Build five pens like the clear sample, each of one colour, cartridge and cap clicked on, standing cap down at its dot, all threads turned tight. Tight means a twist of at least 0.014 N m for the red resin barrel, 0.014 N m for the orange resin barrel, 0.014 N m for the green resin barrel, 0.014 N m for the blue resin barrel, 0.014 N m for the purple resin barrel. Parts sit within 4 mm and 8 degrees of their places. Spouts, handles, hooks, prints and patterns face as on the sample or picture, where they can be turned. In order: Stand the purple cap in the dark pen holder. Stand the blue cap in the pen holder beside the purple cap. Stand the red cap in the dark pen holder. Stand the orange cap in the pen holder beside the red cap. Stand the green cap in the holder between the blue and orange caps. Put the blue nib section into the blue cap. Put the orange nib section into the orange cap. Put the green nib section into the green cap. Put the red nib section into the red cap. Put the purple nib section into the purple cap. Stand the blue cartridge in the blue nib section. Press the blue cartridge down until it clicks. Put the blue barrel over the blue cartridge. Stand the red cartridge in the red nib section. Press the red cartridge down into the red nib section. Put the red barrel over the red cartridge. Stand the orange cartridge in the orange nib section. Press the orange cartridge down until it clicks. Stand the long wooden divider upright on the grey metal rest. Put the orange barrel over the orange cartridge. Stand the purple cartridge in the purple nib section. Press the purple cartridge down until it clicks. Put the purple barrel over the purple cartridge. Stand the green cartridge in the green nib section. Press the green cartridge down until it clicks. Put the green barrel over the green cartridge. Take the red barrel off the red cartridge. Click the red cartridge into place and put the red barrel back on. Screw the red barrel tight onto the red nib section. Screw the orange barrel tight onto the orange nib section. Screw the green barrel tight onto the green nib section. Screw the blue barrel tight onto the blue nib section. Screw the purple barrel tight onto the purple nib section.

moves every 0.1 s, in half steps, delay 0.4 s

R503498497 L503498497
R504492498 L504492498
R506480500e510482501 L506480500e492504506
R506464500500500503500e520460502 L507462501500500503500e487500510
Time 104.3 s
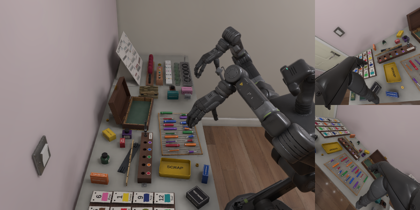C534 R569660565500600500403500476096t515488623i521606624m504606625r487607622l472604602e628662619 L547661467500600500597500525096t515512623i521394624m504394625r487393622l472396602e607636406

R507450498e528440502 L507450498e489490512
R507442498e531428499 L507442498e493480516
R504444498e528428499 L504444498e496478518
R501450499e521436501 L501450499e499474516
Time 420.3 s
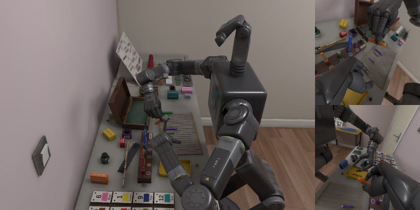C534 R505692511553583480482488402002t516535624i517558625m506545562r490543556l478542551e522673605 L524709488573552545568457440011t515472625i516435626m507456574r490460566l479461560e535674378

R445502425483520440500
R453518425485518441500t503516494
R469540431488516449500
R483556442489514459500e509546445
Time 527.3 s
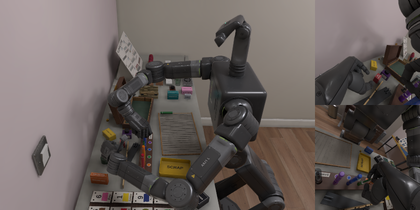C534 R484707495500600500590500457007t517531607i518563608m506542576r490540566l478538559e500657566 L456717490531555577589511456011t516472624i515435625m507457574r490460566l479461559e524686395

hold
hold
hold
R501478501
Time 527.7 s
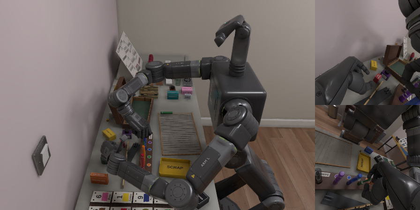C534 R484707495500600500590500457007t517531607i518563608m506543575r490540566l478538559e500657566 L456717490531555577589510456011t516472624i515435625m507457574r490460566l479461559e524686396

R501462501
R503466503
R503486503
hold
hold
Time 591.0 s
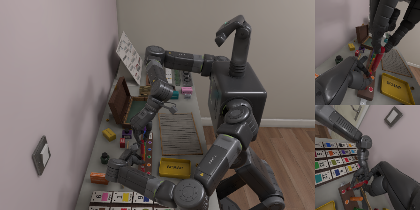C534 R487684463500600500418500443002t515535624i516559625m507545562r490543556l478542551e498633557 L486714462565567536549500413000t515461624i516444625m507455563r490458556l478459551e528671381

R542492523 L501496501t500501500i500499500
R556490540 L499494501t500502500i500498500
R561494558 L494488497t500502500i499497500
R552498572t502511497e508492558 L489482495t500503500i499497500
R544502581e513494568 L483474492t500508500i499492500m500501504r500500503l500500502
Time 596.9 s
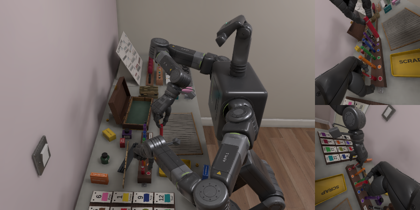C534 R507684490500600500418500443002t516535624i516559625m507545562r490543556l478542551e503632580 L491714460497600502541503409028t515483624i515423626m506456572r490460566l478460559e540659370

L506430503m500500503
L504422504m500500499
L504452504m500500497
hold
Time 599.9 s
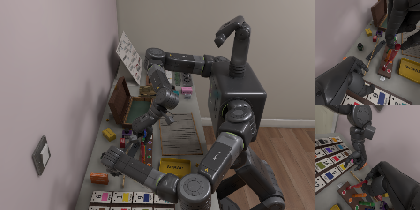C534 R486688463499600503403500474002t516536624i516560626m507545562r490543556l478542551e499632547 L474712444549587512564475427028t515483624i515423626m506457575r490460566l478460559e529659377

R504508501497500509500e498514496
R507512501496500510500e497524497
R507516501e497532494
R504520501e497538497
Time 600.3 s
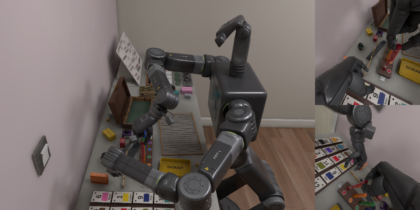C534 R486688463499600503403500474002t516535624i516560625m507545562r490543556l478542551e499632547 L474712444549586513564475427028t515483624i515423626m506457575r490460566l478460559e529658377

R501528501e497552497
R500534503e498552496
R500540503e500552497
R502536504e501552499
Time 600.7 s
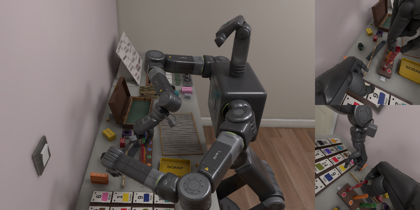C534 R487691462494600501403494475002t516535624i516560625m507545562r490543556l478542551e498638547 L474712444549586513564475427028t515483624i515423626m506457575r490460566l478460559e529658377

R503532503e503548500
R503528503e503538497
R501518501e503528500
R501512501t499507498e503522497
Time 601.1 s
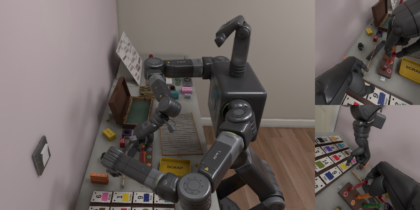C534 R487698462494600501403494475002t516535624i516560625m507545562r490543556l478542551e498648547 L474712444549586513564475427028t515483624i515423626m506457575r490460566l478460559e529658377

hold
hold
hold
hold
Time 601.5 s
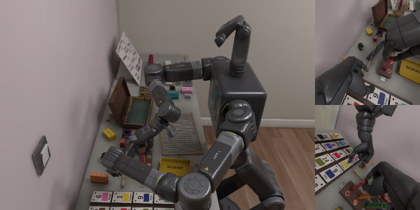C534 R487703463494600501403494474002t516535624i516560625m507545562r490543556l478542551e498654547 L474712444549586513564475427028t515483624i515423626m506457575r490460566l478460559e529658377

Rt501506499i501494498
Rt500502499i500498499
Rt500499500i500501500
Rt500499500i500501500
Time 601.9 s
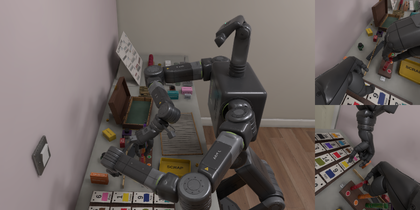C534 R487704463494600501403494474002t514535624i516560625m507545562r490543556l478542551e498655547 L474712444549586513564475427028t515483624i515423626m506457575r490460566l478460559e529658377

Rt500498500i500502500
Rt500498500i499502500
Rt500495500i499504500m500500502r500499501l500499501
Rt501496500r500499502
Ri500502500m500499507r500498506l500499504
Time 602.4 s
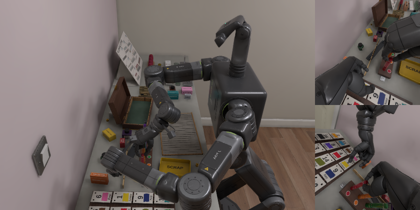C534 R487704463494600501403494474005t514534624i516561626m507545562r490543556l478542551e498655547 L474712444549586513564475427028t515483624i515423626m506457575r490460566l478460559e529658377

Rm500497506r500499504l501497505
R503496503t500499500m499499507r500498507l501499506
R503492503m499501504r500499505
R503484503m499501504l500501503
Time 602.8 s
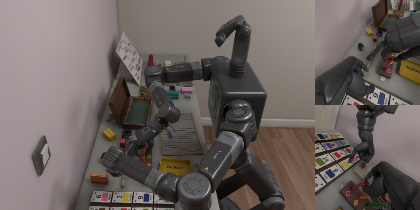C534 R487704463494600501403494474011t514529624i515565626m507545564r490542557l478541551e498655547 L474712444549586513564475427028t515483624i515423626m506457575r490460566l478460559e529658377

R503470503m500500502r500500502l500500502
R504460501m500500502
R504468501
hold
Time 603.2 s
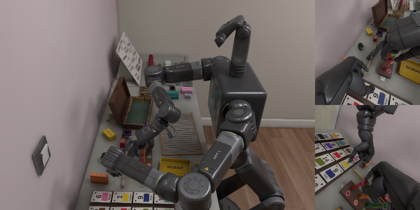C534 R487703463494600501403494474011t515528624i515565626m506544572r490540565l479539558e498654547 L474712444549586513564475427028t515483624i515423626m506457575r490460566l478460559e529658377

hold
hold
R501484501500498500500 L503484506503502500500t500494500i499507500
R500470503500492500500 L503474511508504497500t500489500i499512500
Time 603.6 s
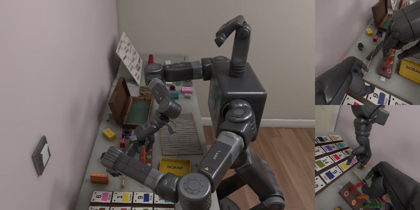C534 R487697463494600501404494474011t515528624i515565626m506544574r490540566l478539559e498652547 L474712444549586513564475427028t515483624i515423626m506457575r490460566l478460559e529658377

R499462501500480497500 L503470523521510492500t500496500i500505499m500500499r500500499
R497468503500468494500 L504480534534514488500i500503499m500499500r499500500
R497486503498460493500 L508502547544516484500t500497500i500503500r499500500
R497508503498460493500 L517524552545516482500t500497500i500504500r500500501
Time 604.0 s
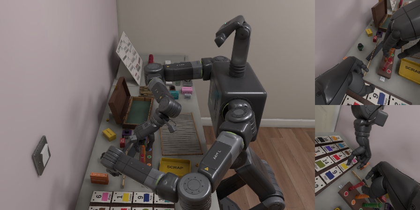C534 R487695462494600501404494472011t515528624i515565626m506544574r490540566l478539559e498650547 L474710444549586515563476426021t515478624i515428626m506457575r490460566l478460559e529658377

R499530501500470494500 L525542549536514485500t501493499i501508499m500500498r501500498l501500499
R501538501500482497500e502518516 L529550542527510490500t500497500i500502500m501500500r501500500l501501501
R504528501 L526544528514506494500t500497499i500503499l500501500
R503512503500496500500 L522536518t499500500i499498500m500500501l500500501
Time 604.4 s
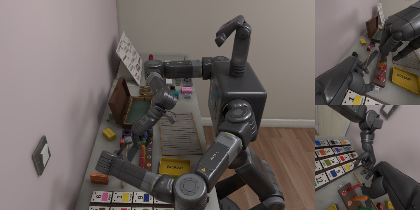C534 R486692463498600500413498450011t515528624i515565626m506544574r490540566l478539559e498650554 L476709453559575530553491416015t515475624i515433626m506456574r489460566l478460559e526665381

L513518507503500500500
R500498503500500500500 L507506504t500501501
L501498501500500500500
hold
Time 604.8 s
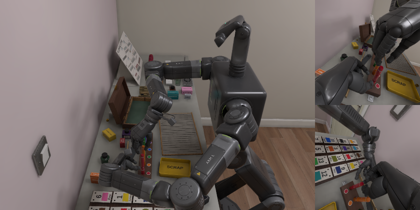C534 R486698463500600500418500443011t515528624i515565626m506544574r490540566l478539559e498653556 L480718459565567536549499413009t515471624i515437625m507456574r490460566l479461559e526673384

hold
R504512501500486500500 L511508505500488500500
R504524501500474500500 L523520508499476501500e535498470
R503532503499474499500 L530528509499474501500e543500467
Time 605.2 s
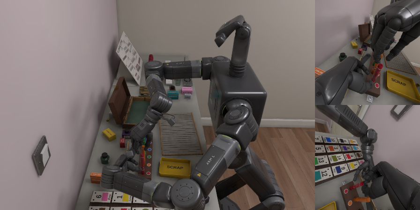C534 R486698463500600500418500443011t515528624i515565626m506544574r490540566l478539559e498653556 L481719459565567536549500413011t515472625i515435625m506456574r490460566l479461560e526674384

R504528501497480500500 L529526511500478500500e535500475
R503518500 L519516510500486500500
hold
R500500503500500500500
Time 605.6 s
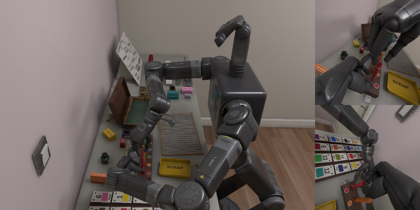C534 R486702463500600500426500433011t515528624i515565626m506544574r490540566l478539559e498655559 L484723461560567543559500419011t515472625i515435625m506456574r490460566l479461560e531673380

R503498503
hold
Rt500505500i500494500 Lt500493500i500503501
hold
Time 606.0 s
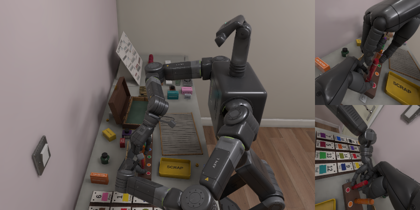C534 R486705462500600499429500430011t515528624i515565626m506544574r490540566l478539559e499657560 L486725462557567547563500423011t515472625i515435625m506456574r490460566l479461560e534674378

Rt500505500i500494500 Li500504500
Rt500505500i501494500 Lt500494500i501507500
Ri501494500 Lt500497499i500504499
Rt500502499i500496499 Lt500493498i501507498m500500499r500500499l500500499
Rt501506498i501493497m500500498r500500498l501500498 Lt501489496i502511496m500500497r500500497l500500497
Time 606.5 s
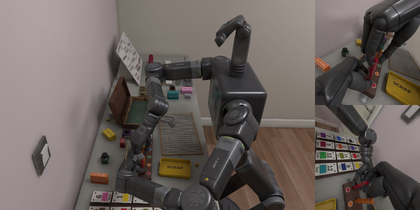C534 R487704462500600499429500430005t515533624i515560626m506544574r490540566l478539559e499657560 L486725462557567547563500423004t515466625i515438626m506456574r490460566l479461560e534674378

Ri501494497m500500497r500500497 Lt501487496i502512496l501500497
Rt501509498i501492498l501500497 Lt501487496i502513496m500500497r500500497
Rt501509498m500500497r500500497 Lm500500497r500500497l501499498
Rm500500497r500500497l500500498 Lm500500497l500500498
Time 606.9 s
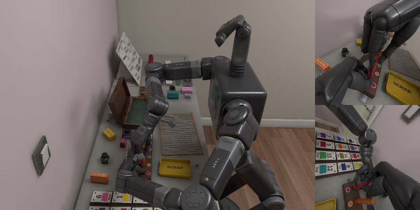C534 R487704462500600499429500430003t515533624i516557626m506544574r490540566l478539559e499656560 L486725462557567547563500423002t515465625i515439626m506456573r490460565l479461559e534674378

Rm500500497l500500498 Lm500500497r500500497l500500498
Rt501508498i502492497m500500497r500500497l500500498 Lm500500497r500500497l500500498
Rt500506498i501494498
Rt500502499i500498499m500500501r500501500l500500501 Lm500500497r499499497l500499498
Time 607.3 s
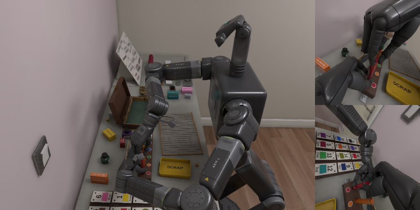C534 R487704462500600499429500430001t515535624i516557626m506544570r490540562l479539556e499656560 L486725462557567547563500423002t515465625i515439626m506456569r491460561l479460556e534674378

Rt500499500i499501500r500500502
R501498501t500499500i499502500
Rt500498500i500502500 Lm500499497r500499499l500499498
Ri500502500
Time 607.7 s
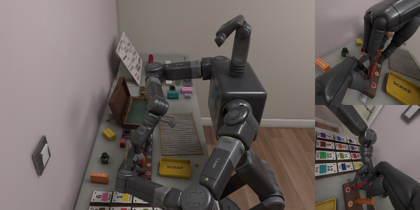C534 R487704462500600499429500430002t515534624i516557626m506544568r490540560l479539555e499656560 L486725462557567547563500423002t515465625i515439626m506456566r490459558l479460553e534674378

Rt500495500i499507500m500500501l500500501
Rm500500502r500500502l500500502 Lr500499499
Rt500498500i499505500m500500502
Ri500501500m500500502r500501503
Rm500500502r500500502l500500502
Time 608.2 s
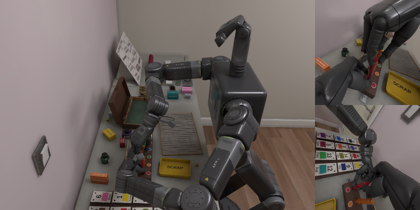C534 R486704462500600499429500430006t515531624i516560626m506544569r490540562l478539556e499656560 L486725462557567547563500423002t515465625i515440626m507455563r490458557l478459551e534674378

R499498504m500500502r500500502
R496498507
Rm500500501l501500501
Rm500499501
hold
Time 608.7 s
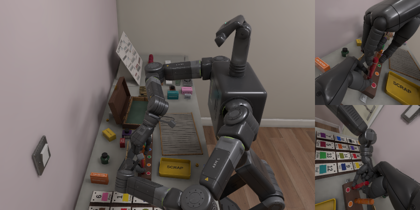C534 R486704462500600499429500430010t515529624i515564626m506544573r491540565l478539559e499656560 L486725462557567547563500423002t515465625i515440626m507455563r490458556l478458551e534674378

hold
R503498503t500505500i500493500
hold
Rt500505500i501493500
Rt500501500i501495499
Rt501505499i501493498
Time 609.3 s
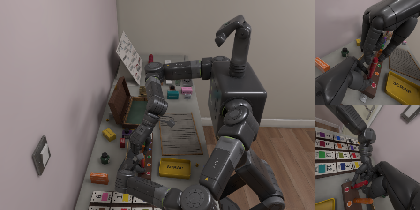C534 R486705463500600499429500430009t515530624i515563626m506543574r490540566l479539560e499656560 L486725462557567547563500423002t515465625i515440626m507455563r490458556l478458551e534674378

Rt501510497i501489496m500500497r500500498l500500498
Rt502513496i502488496r500500497
Rt501513496m500500497l501500497
Rt501514496i502487496m500500497r500500497
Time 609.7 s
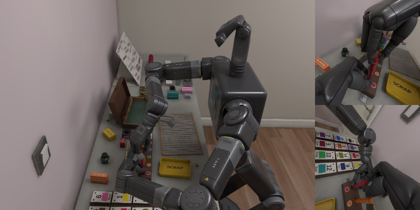C534 R486705463500600499429500430004t515532625i516558626m506543574r490540566l479539560e499657561 L486725462557567547563500423002t515465625i515440626m507455563r490458556l478458551e534674378

Rt501513496m500500497r500500497l501500498
Rm500500497l500500498
Rm500500497r499500497l500500498
hold
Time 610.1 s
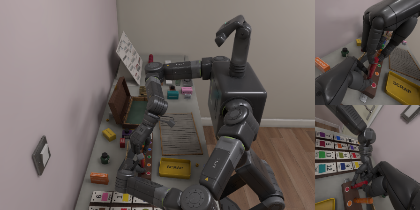C534 R486705463500600499429500430002t515533624i516558626m506543571r491540563l479539557e499657561 L486725462557567547563500423002t515465625i515440626m507455563r490458556l478458551e534674378

Rt501507498i501493498m500500501r500500501l500500501
Rt500499500i500501500m500500503r501500503l500500502
Rt500495500i501505500m500500504r501500504l501500503
R501498501t497496500i503504500m500500504r500500503l501500503
Rt492499500i507501500r500500503
Rt489504500i510497500m500500502l500500502
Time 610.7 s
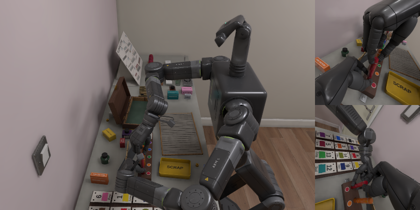C534 R486704463500600499429500430003t515533625i516558626m507543568r490540560l479539555e499656561 L486725462557567547563500423002t515465625i515440626m507455563r490458556l478458551e534674378

Rt490506500i510494500m500500502r500500502
Rt496507500i505493500l500500501
Rt502508500i498492499l500500501
Rt507509499i495491498m500501501r500500501
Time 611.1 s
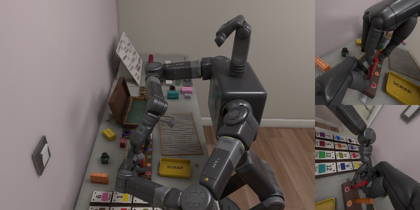C534 R486705463500600499429500430008t510529625i521561626m507543572r491540564l480539558e499657561 L486725462557567547563500423002t515465625i515440626m507455563r490458556l478458551e534674378

Rt509506500i495493498l500500501 Lt502487496r500499500
hold
Rt507504499i496494498m500500501r500500501
Rt507505498i496494497
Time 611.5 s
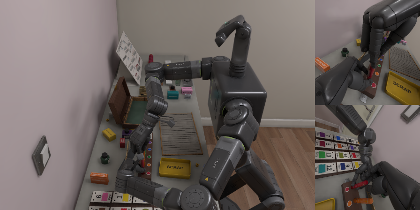C534 R486705463500600499429500430000t504537625i526553626m506543574r491540566l479539560e499657560 L486725462557567547563500423002t515465625i515440626m507455563r490458556l478458551e534674378

Rt508506498i496494497
Rt508507498i496494497l500500501
Rt508507497i496493497
Rt507508497
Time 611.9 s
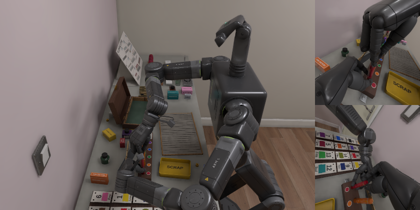C534 R486704463500600499429500430000t507536625i523555627m506544575r491540567l479539560e499656560 L486725462557567547563500423002t515465625i515440626m507455563r490457556l478458551e534674378

Rt507509497i498492497
Rt503501500i499500500
Rt502498500i499502500
Rt500496500i499504500
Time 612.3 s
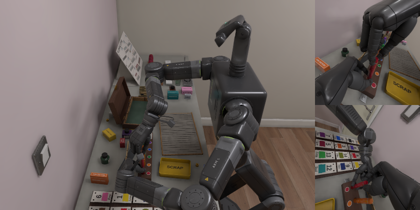C534 R486705463500600499429500430003t512533625i518557627m506544575r491540567l479539561e499657560 L486725462557567547563500423002t515465625i515440626m507455563r490457556l478458551e534674378

Rt499497499i501503499
Rt494499500i505501500m500500501
Rt490502500i510498500
Rt488506500i511495500
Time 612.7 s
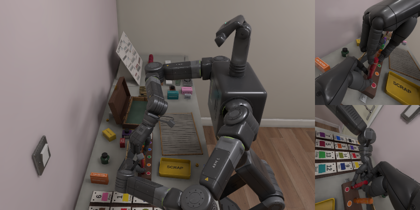C534 R486705463500600499429500430006t515531625i516560627m506544575r491540567l479539561e499657560 L486725462557567547563500423002t515465625i515440626m507455563r490457556l478458551e534673378

Rt492507500i507494500
Rt499508499i501493499
Rt505509499i496491498
Rt508509499i495490498
